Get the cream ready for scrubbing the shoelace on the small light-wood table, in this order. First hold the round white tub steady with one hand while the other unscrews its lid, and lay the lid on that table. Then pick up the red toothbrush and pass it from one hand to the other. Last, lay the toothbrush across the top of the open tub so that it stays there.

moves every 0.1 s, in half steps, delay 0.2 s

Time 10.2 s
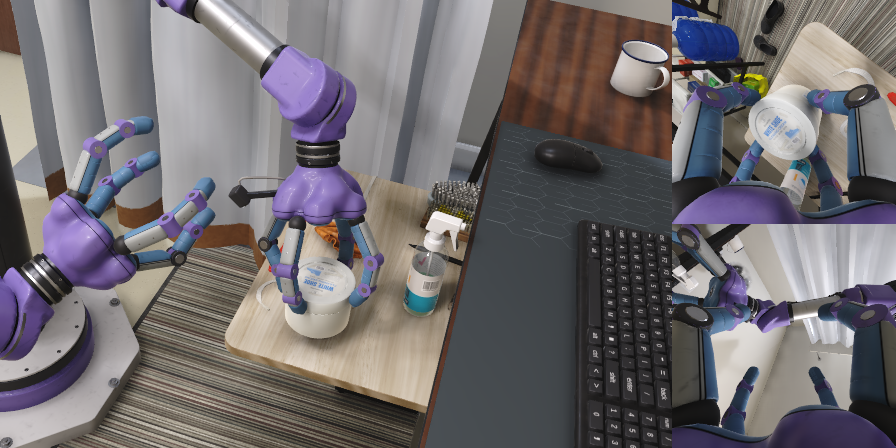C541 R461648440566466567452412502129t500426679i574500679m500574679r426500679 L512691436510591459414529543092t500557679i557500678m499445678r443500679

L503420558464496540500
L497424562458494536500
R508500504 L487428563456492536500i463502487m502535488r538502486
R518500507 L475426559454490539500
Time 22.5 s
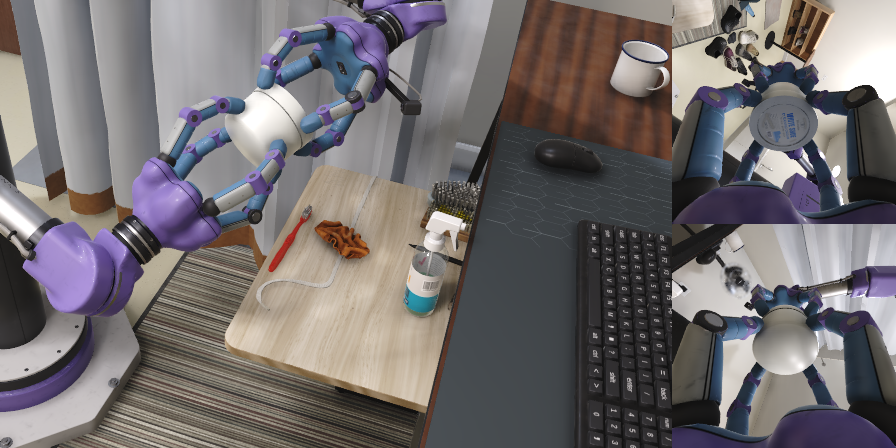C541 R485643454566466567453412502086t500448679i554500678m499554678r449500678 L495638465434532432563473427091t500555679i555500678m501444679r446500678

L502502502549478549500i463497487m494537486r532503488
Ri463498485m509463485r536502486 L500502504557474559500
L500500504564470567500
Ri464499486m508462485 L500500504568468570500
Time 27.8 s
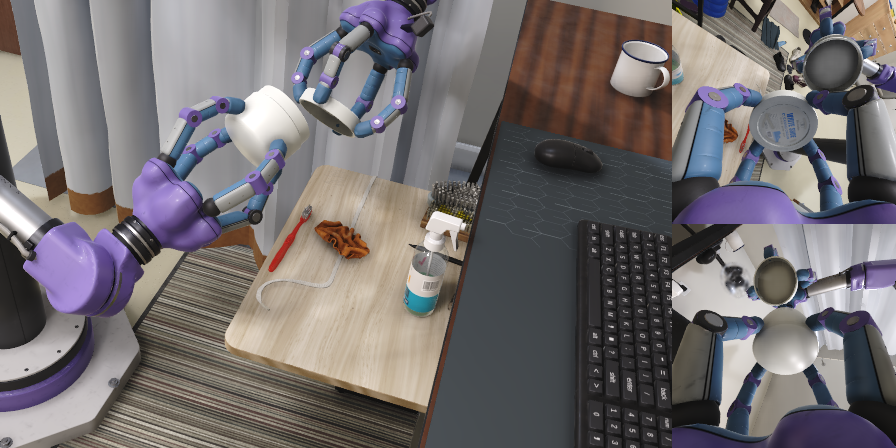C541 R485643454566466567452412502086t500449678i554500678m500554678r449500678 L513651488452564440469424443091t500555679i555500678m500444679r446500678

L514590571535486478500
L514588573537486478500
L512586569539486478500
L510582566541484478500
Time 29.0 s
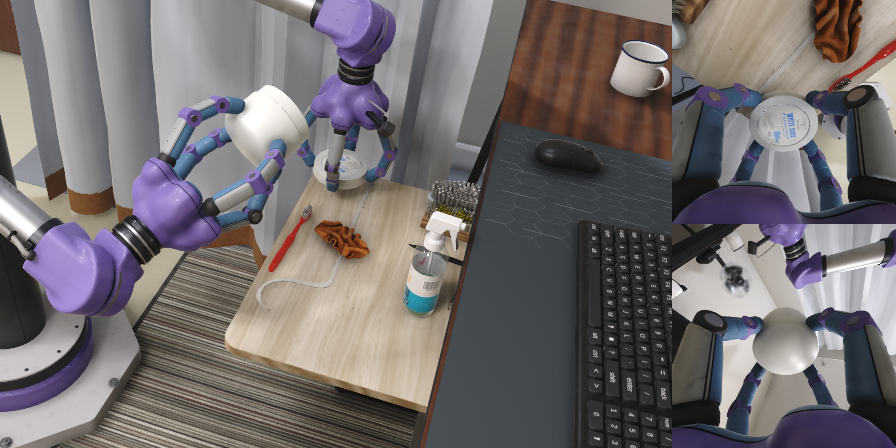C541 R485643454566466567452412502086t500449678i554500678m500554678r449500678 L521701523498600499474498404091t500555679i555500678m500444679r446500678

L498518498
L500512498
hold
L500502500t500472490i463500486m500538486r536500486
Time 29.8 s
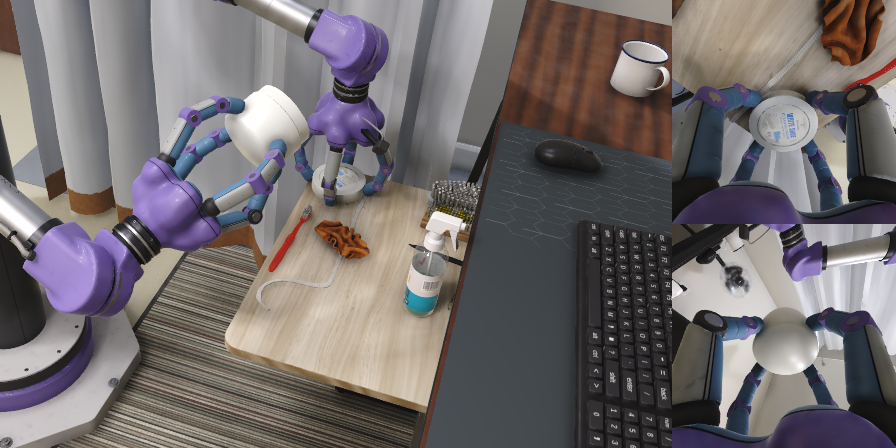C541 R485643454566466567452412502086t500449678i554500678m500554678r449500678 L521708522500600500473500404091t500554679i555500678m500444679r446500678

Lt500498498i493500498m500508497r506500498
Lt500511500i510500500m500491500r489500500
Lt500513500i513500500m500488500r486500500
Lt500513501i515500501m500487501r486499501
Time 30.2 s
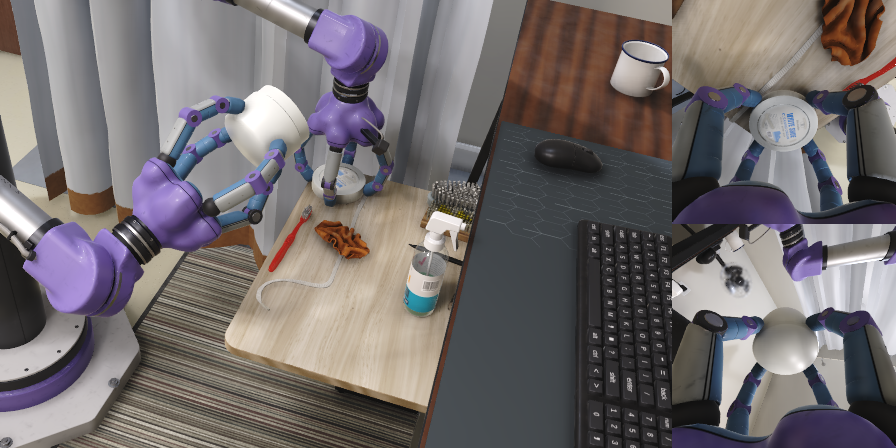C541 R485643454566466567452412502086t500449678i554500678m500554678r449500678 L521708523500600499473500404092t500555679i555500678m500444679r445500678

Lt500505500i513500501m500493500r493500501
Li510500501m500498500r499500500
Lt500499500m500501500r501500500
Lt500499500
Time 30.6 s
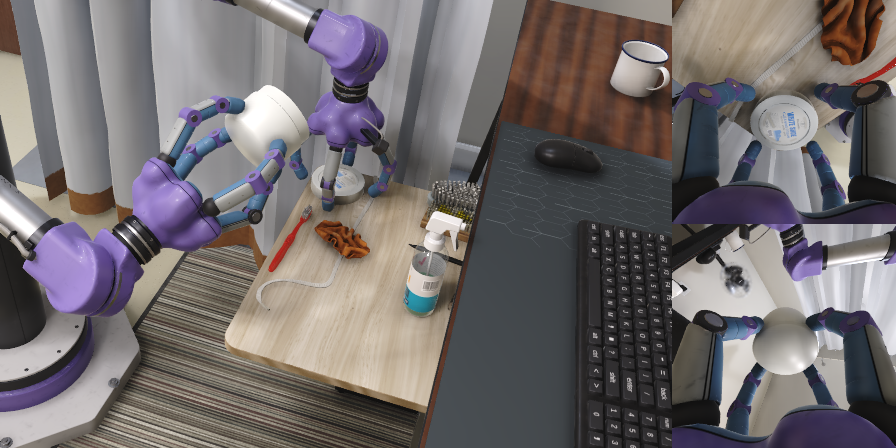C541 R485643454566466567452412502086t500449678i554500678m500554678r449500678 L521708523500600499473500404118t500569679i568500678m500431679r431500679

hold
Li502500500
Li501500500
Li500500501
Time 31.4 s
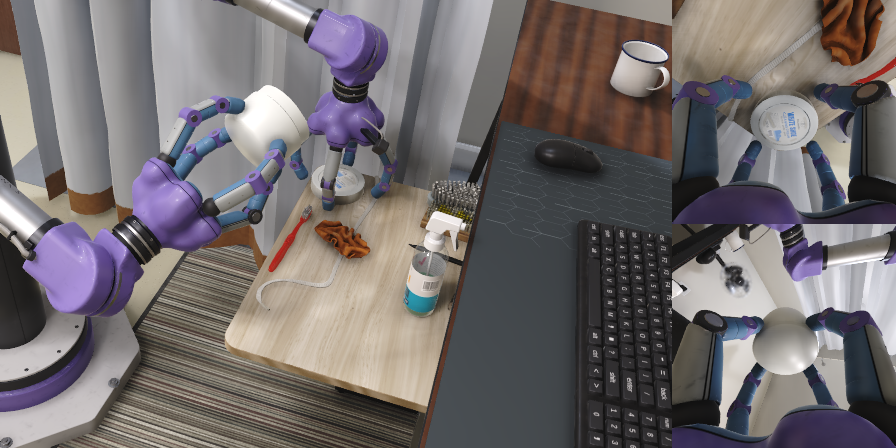C541 R485643454566466567452412502086t500449678i554500678m500554678r449500678 L521708523500600499473500404116t500568679i571500679m500432679r432500679

Li497500500
hold
Rt501526490i463504486m505462484r532497487 Li498500500
hold
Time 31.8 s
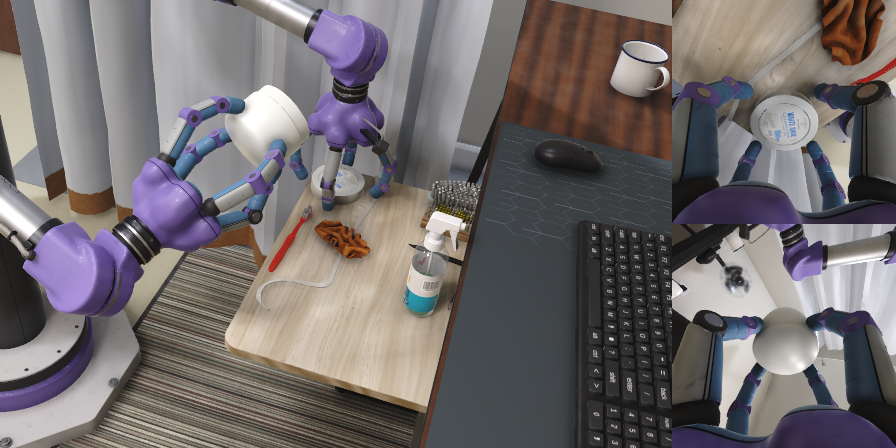C541 R485643454566466567452412502086t500449678i554500678m500554678r449500678 L521708523500600500473500404116t500568679i570500679m500432679r432500679

hold
hold
Li498500500
hold
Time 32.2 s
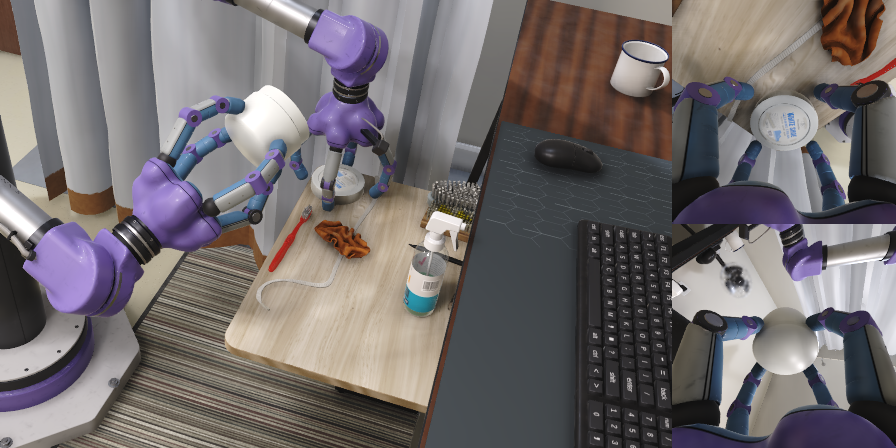C541 R485643454566466567452412502086t500449678i554500678m500554678r449500678 L520708523500600500473500404116t500568679i568500679m500432679r432500679

hold
hold
hold
Li500500499
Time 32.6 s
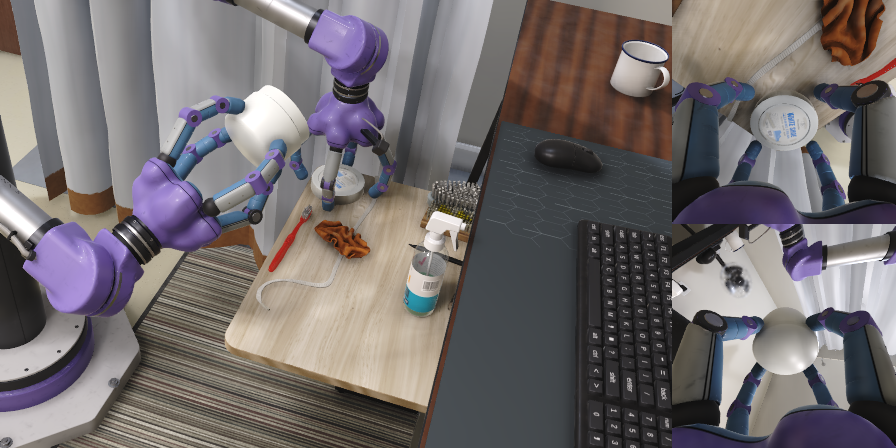C541 R485643454566466567452412502086t500449678i554500678m500554678r449500678 L520708523500600500473500404116t500568679i567500679m500432679r432500679

hold
Li501500500
hold
hold
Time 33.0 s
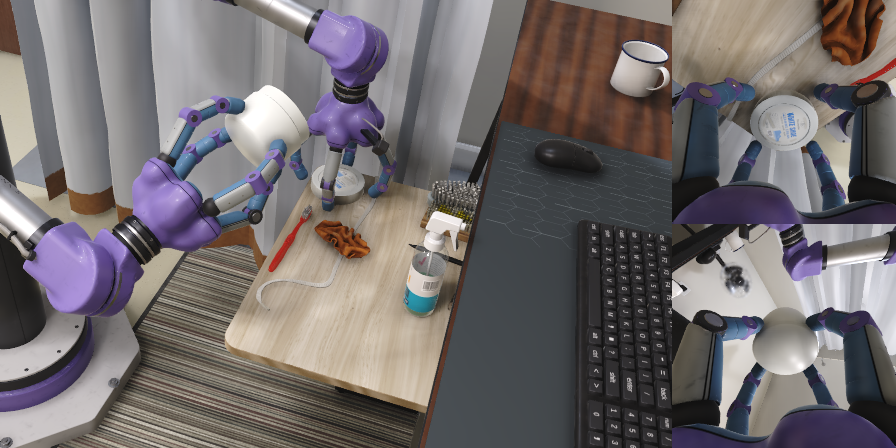C541 R485643454566466567452412502086t500449678i554500678m500554678r449500678 L520708523500600500473500404116t500568679i567500678m500432679r432500679

hold
hold
hold
hold
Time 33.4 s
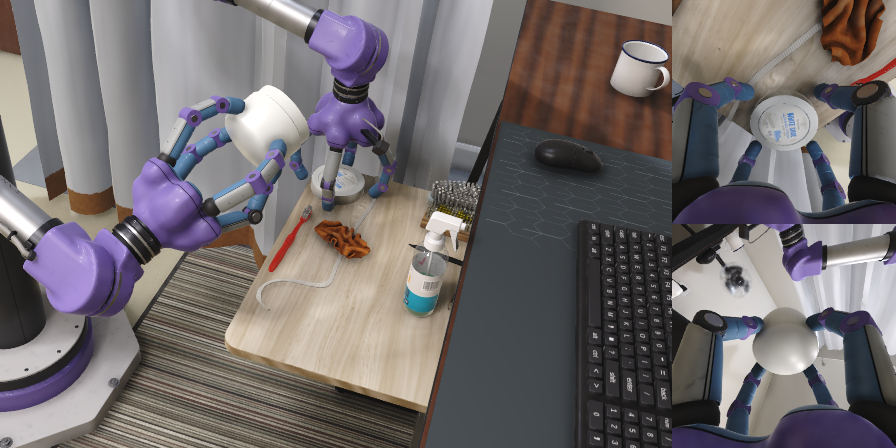C541 R485643454566466567452412502086t500449678i554500678m500554678r449500678 L520708523500600500473500404116t500568679i568500679m500432679r432500679

hold
hold
hold
L500482500t500502500i503500500m500497500r498500500
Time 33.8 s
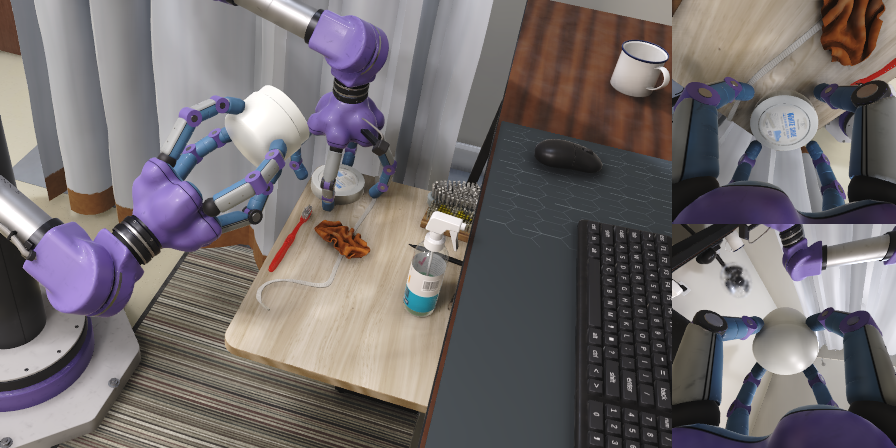C541 R485643454566466567452412502086t500449678i554500678m500554678r449500678 L520708523500600500473500404116t500568679i568500679m500432679r432500679

R502500500502502498500 L500460500t500506500i506500500m500494500r494500500
R504500500504502498500 L500430494490496505500
R504500500504502498500t501526490i463503486r532498488 L497412486479490511500
L496404472467488518500
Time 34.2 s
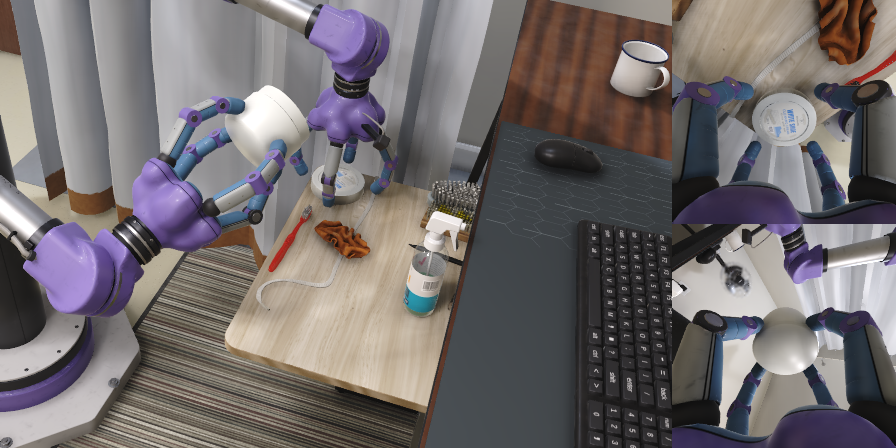C541 R485643454566465566452412502086t500449678i554500678m500554678r449500678 L521704522500600500473500404121t500570679i570500679m500430679r430500679

L490408457459488522500
L485414443451488523500
L478418433447492523500
L474420429445494523500
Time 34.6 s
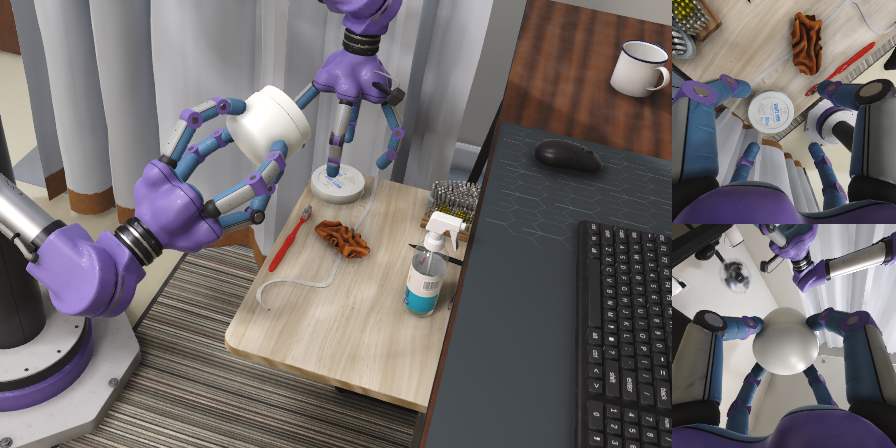C541 R486643453566464565451413501086t500449678i554500678m500554678r449500678 L519686516492597478482477404128t500574679i573500679m500427679r426500679

L470418428445494523500
L468416432445494521500
L466414434445492523500
L469410438445492525500
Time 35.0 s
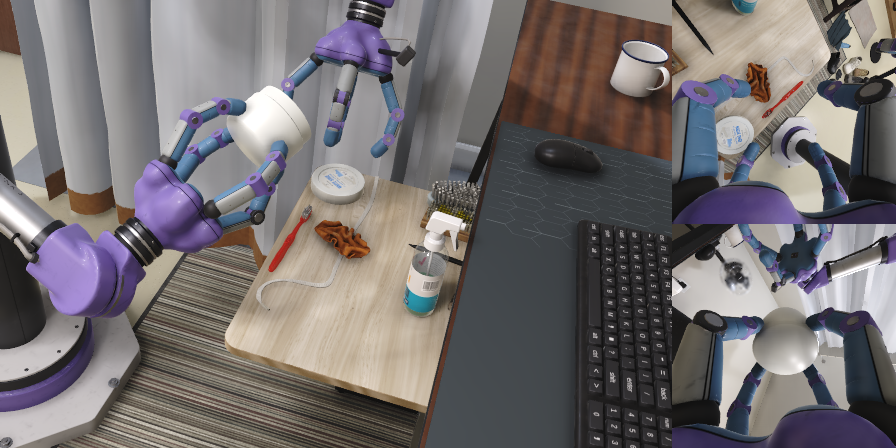C541 R486643453566464565451413501086t500449678i554500678m500554678r449500678 L514668501481581445492442419128t500574679i573500679m500427679r426500679

L467410442445492527500
L465412444444492529500
L463422442444492529500
L462452436451494525500
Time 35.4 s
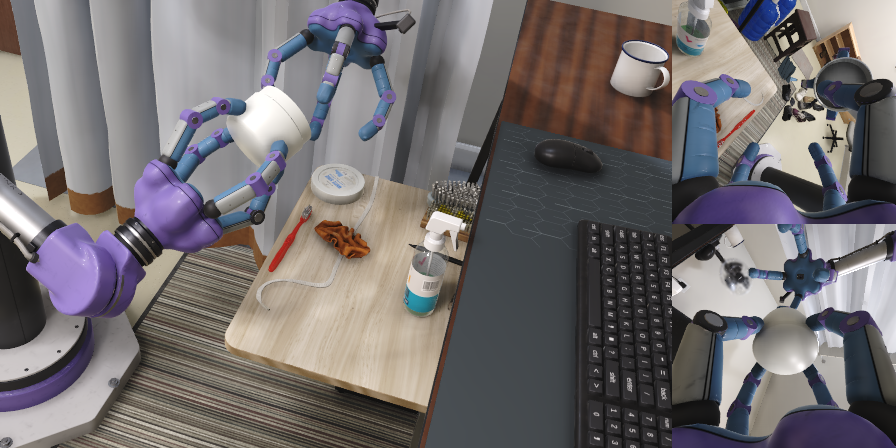C541 R486643453566464565451413501086t500449678i554500678m500554678r449500678 L507649487474551418508417445128t500574679i573500679m500427679r426500679

L460482430461498518500
L462504434476500509500
L467512446
L474512457
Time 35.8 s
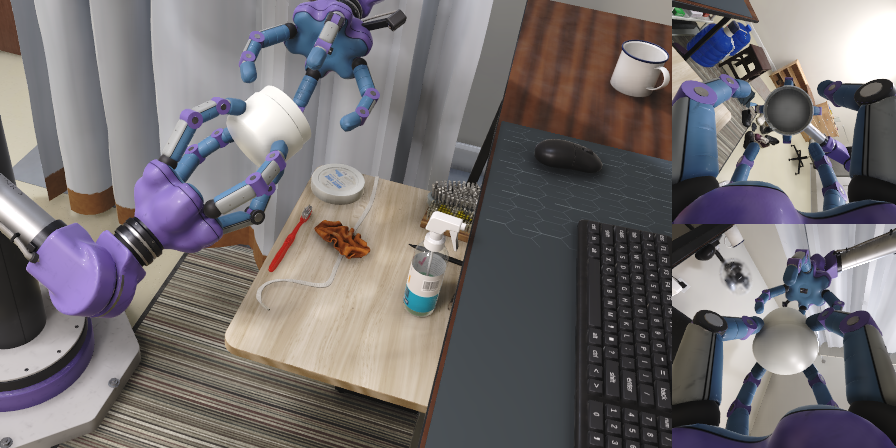C541 R486643453566464565451413501086t500449678i554500678m500554678r449500678 L499637473472517406524406476128t500574679i573500679m500427679r426500679

L478512465
L485508477
L489504485
hold
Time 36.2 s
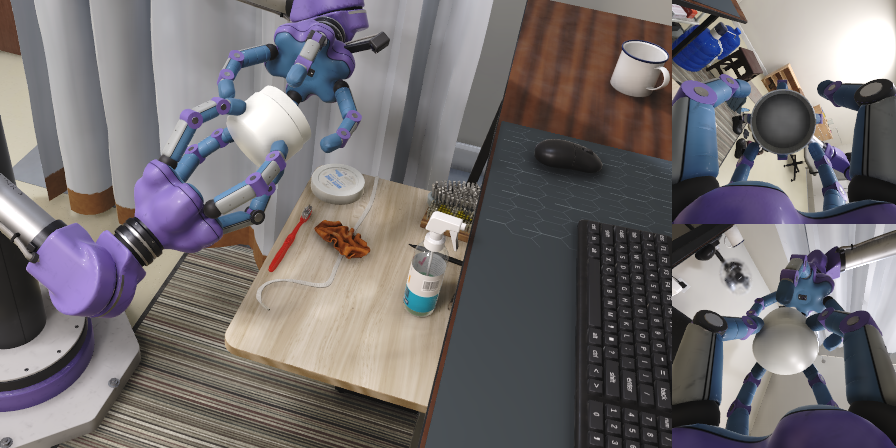C541 R486643454566464565451413501086t500449678i554500678m500554678r449500678 L493639463471513405525405480128t500574679i573500679m500427679r426500679

hold
hold
Rt501526490r531498488 Lt500494500i494500500m500506500r506500500
Lt500488500i488500500m500512500r512500500
Lt500488500i488500500m500512500r512500500
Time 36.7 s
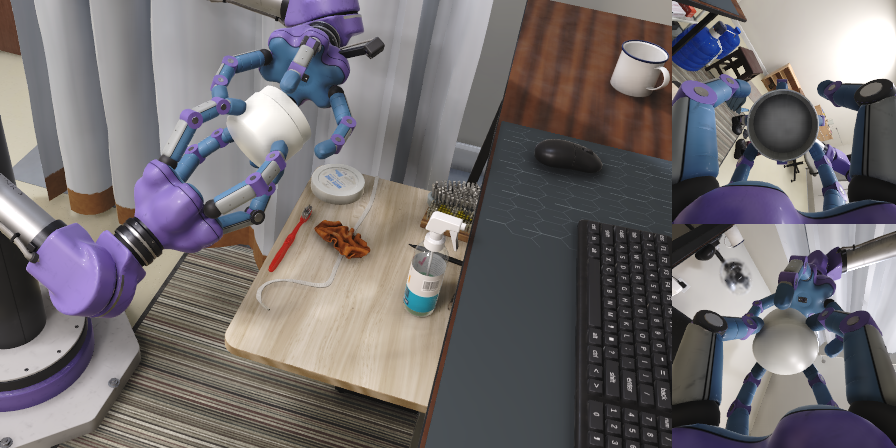C541 R486643453566464565451413501086t500449678i554500678m500554678r449500678 L491640461472513405525405479128t500574679i573500679m500427679r426500679

Lt500488500i488500500m500512500r512500500
Lt500488500i488500500m500512500r512500500
Lt500488500i488500500m500500499r512500500
Lt500499500i499500500m500501500r503500500
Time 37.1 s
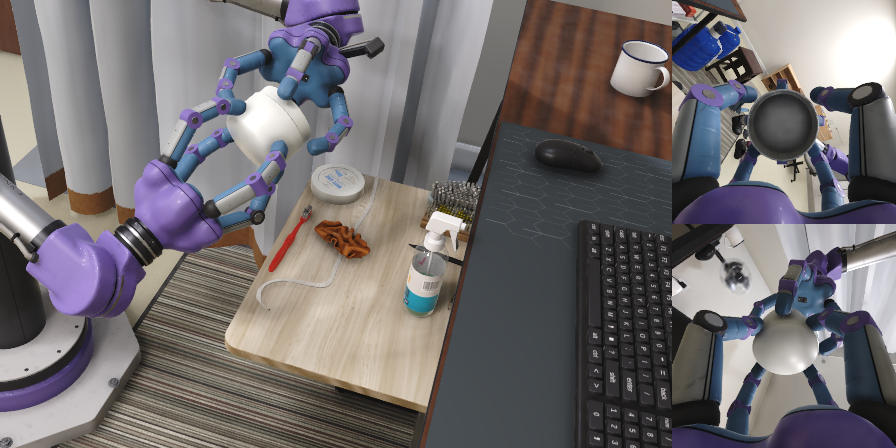C541 R486643453566464565451413501086t500449678i554500678m500554678r449500678 L492640461472513405525405479105t500562679i563500679m500437679r437500679

Lt500491497i486500496m500517496r514500496
L500502498t500482494i472501491m500533491r528501491
Lt500474490i461501485m500541485r538501485
Lm500540486r537500486
Lt500475491i463501486
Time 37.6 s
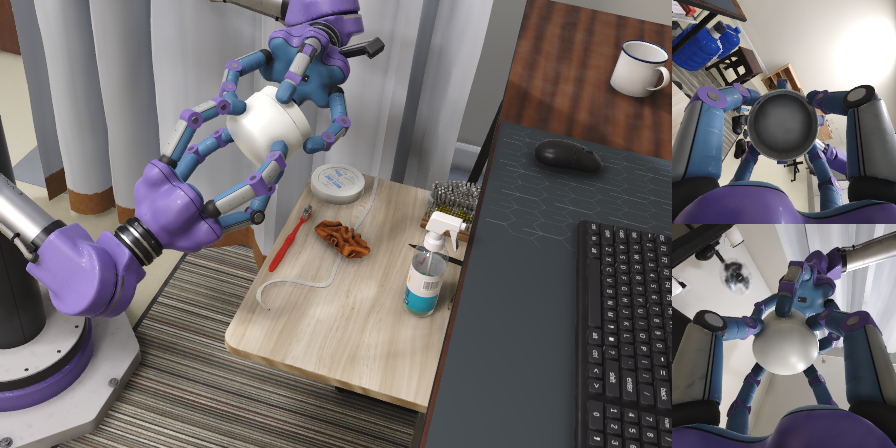C541 R486643453566464565451413501086t500449678i554500678m500554678r449500678 L491640461471513405525405479094t500555679i556500679m500441679r444500679

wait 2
Rt501517495i468503490m504468491r525498492
Rt501504501i500503503m504486499r496498504
Rt500473506i540501505m502514505r458499505
Rt500458504i573500491m501540503r425500491
Rt500452498i581499477m499545501r418501476
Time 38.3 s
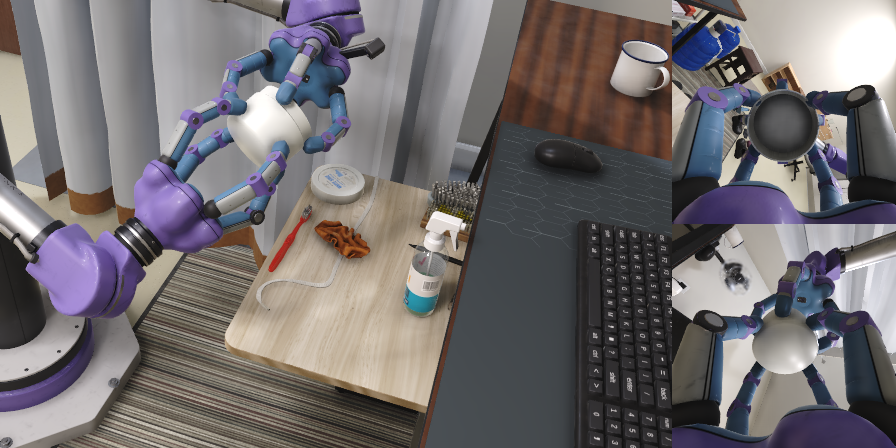C541 R486643453566464566451413501088t500446680i557500681m500554680r446499681 L492640461471513405525405479093t500554678i555499678m501442678r445500679

Rt500469495i552499476m498537496 L500498500
Rt500484496m499523495 Lm499539486r536498486
Ri506500495r491501493
Rt500496499i505500496
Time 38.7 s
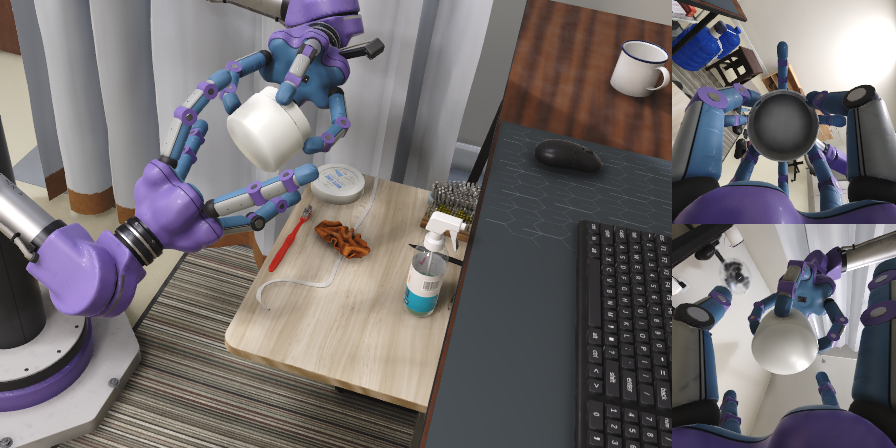C541 R486643454566464565451413501186t500395680i640500663m500600681r360499662 L492640461471513405525405479093t500554678i555499678m500442678r445500679

Rt500497499r498500498
Rt500499500i504500497m500501500
Rt500506500m500495500 L502498502
R492504492t500514500m500488500 L513494511500500498500
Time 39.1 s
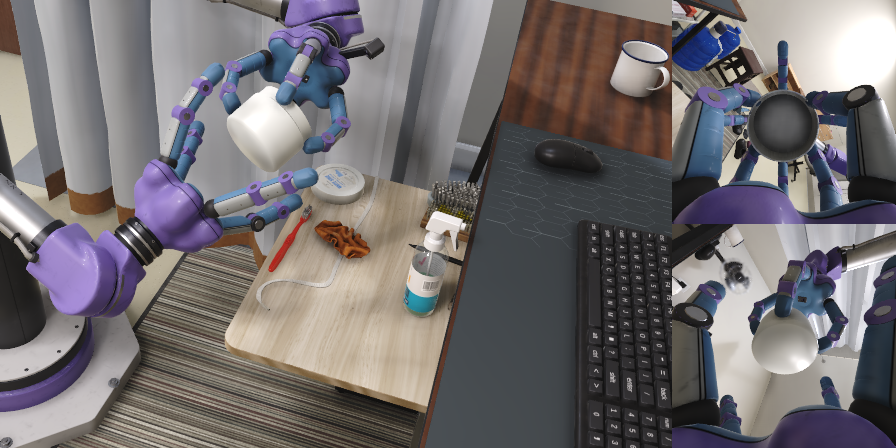C541 R486643454566464565451413501195t500389679i643500660m500609679r355500659 L492640461472513405525405479093t500554678i555499678m500442678r445500679

R481510481m500488500 L525492521502500494500
R466522462500502506500t500509500m500489500 L534510504511502483500
R457532446501506512500t500506500m500489500 L539538478523502473500
R464536434503510524500t500505500m500489500 L533560452530504464500
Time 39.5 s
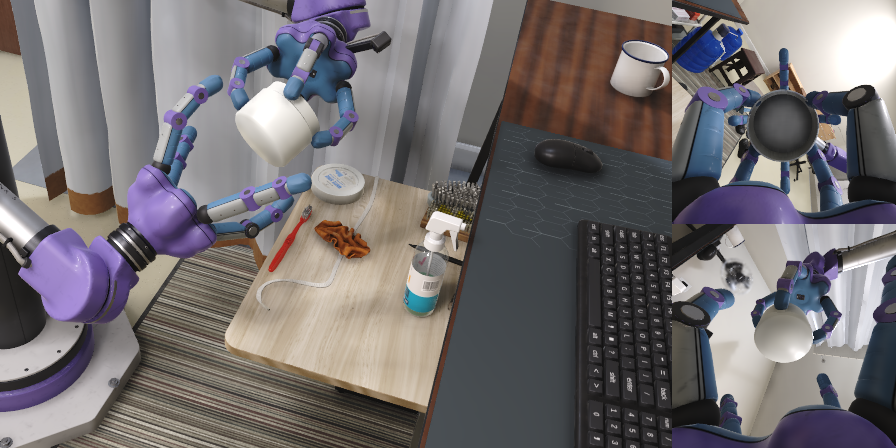C541 R484644452567464565451413501177t500402679i646500658m500598679r357500660 L494639463472514405523405479093t500554678i555499678m500442678r445500679

R480532429508512534500t500506500m500489500 L523578445534504464500
R494528428510516540500t500507500m500489500 L521584445536504462500
R500528426510520540500t500508500m500489500 L523582449538504458500
R502534426506522534500t500508500m500489500 L530578454538506456500
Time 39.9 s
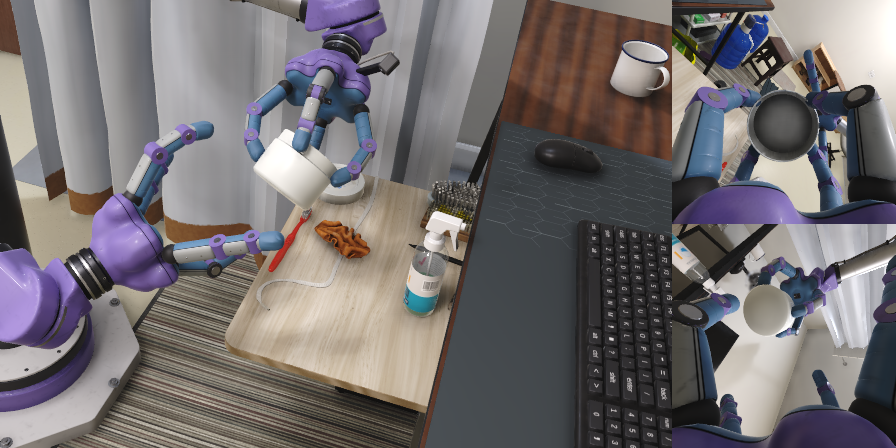C541 R478652437577476559469405501154t500410679i646500657m500583679r357500660 L501654455475541412498409458093t500554678i555499678m500442678r445500679

R502540422502524530500t500508500m500488500 L532576454538506458500t500476492i464503487r537497486
R498548420499522526500t500508500m500488500 L529572452538506458500
R496552420499522524500t500508500m500488500 L523568449538506458500
R500546426502522528500t500508500m500488500 L515568451536508460500
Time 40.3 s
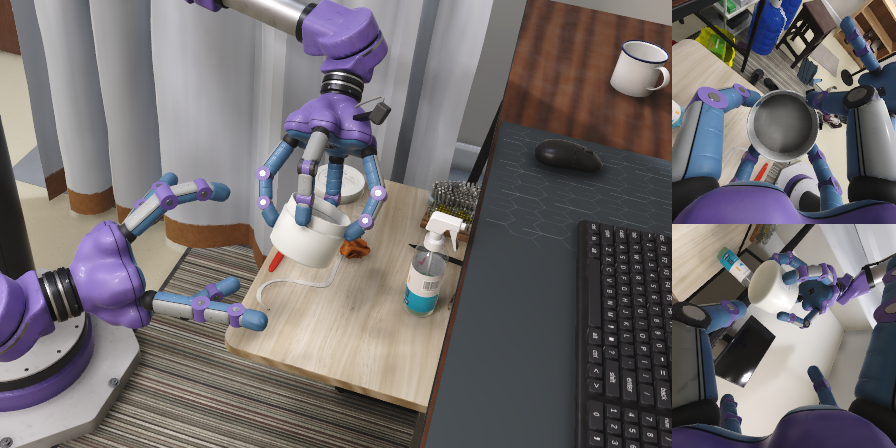C541 R478660420589494546493400500129t500421679i646500657m500569679r357500660 L508671446487568427471427437093t500554678i555499678m500442678r445500679

R505536438506522532500t500509500m500488500 L508568456534508462500
R504522456505518526500t500511500m500487500 L500566468530504466500
R500514472501512518500t500512500m500487498 L497560480525498473500
R499504488499506510500t500512500m500487492 L497552490515490483500
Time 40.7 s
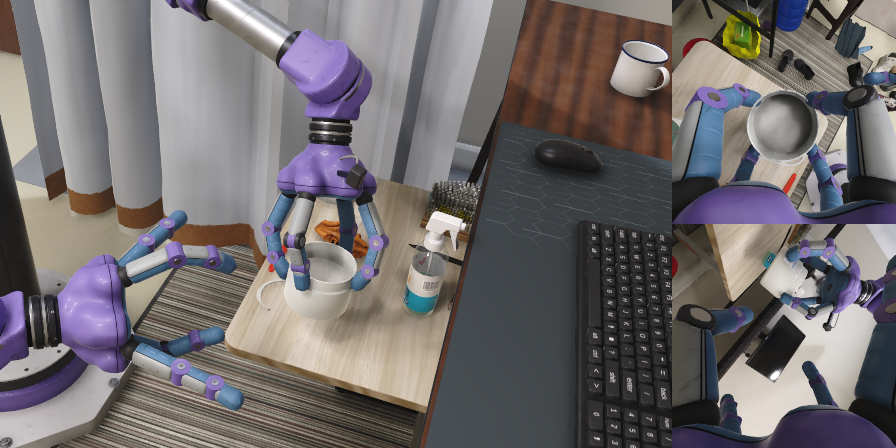C541 R479669406594511533512401497104t500432679i646500657m500555679r357500660 L512686437503584446451455425093t500554678i555499678m500442678r445500679

Rt500513500m500488488 L498546494506486494500
Rt500513499m500488486 L500536498
Rt500513494m500489491 L500528500500494498500
Rt500512489m500489496 L500518500
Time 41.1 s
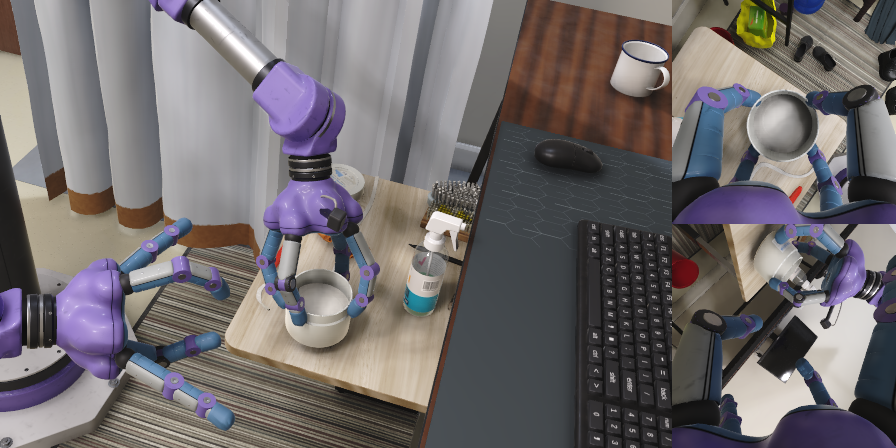C541 R479671403594516529518402497070t500448679i646500657m500538669r357500660 L512697435514588455452466419093t500554678i555499678m500442678r445500679

Rt500511488m500494499 L498512500
Rt500512490m500495500
Rt500510494
Rt500507497
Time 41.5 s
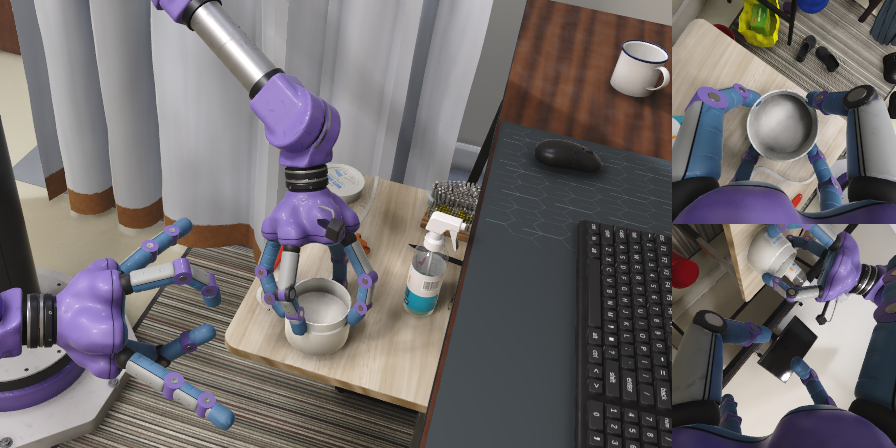C541 R479671403594516529518402497043t500464667i646500657m500527663r357500660 L512701435516588455453467418093t500554678i555499678m500442678r445500679

Rt500504500 L500500500
Rt500495503m500498499 Lm498539487r537496486
Rt500498499i496500504m500491494r500501500
Rt500503499i500499500m500501500r497500498 L500502500t500479493i469502489m498534489r532496488
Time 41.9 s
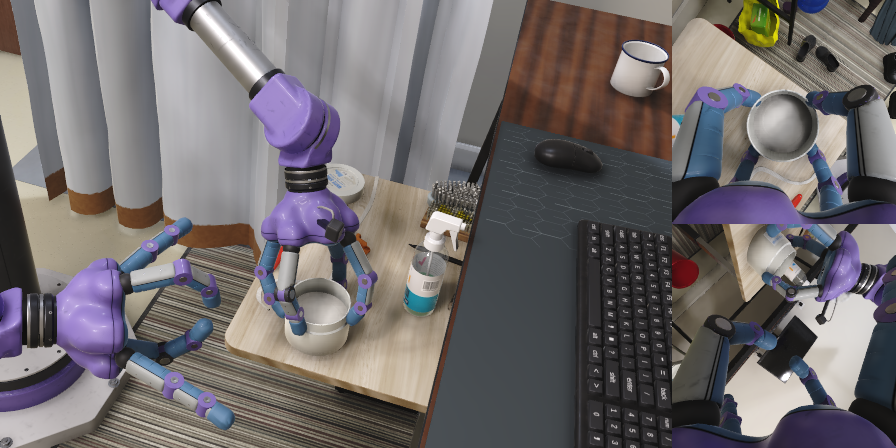C541 R479671403594516529518402497032t500473663i646500657m500525663r357500660 L512701435516588455453466418093t500554678i555499678m500442678r445500679

Ri500500499r497500497 Lt500491498i486501497m499515497r514498497
Rm500505503 Lt500501500i501500500m500499500r499500500
Ri504500496 Lt500503500i502500500m500498500r497500500
Ri505500496 Lt500505500i504501500m500496500r496500500
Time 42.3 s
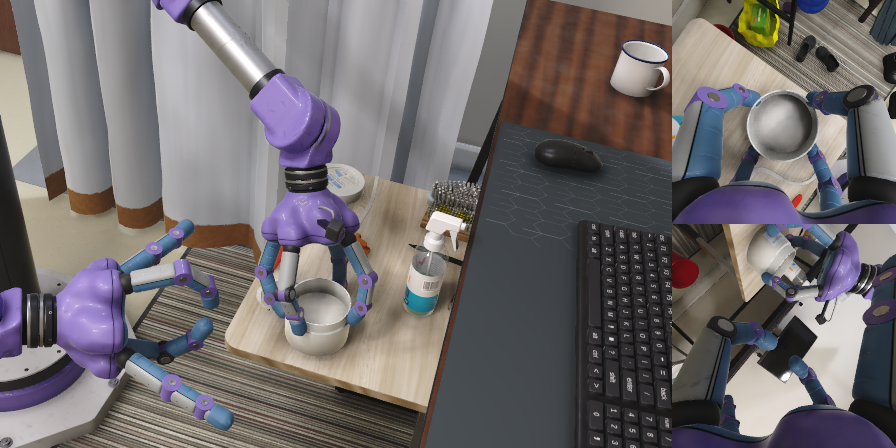C541 R479671403594516529518402497030t500475663i642500661m500524662r355500658 L512701435516588455453466418094t500554678i556499678m500441679r444500679

Lt500513500i512501500m500488500r488500500
Li512501500
Ri501500499 Lt500508501i508501500m500495500r492500500
Lm500501500
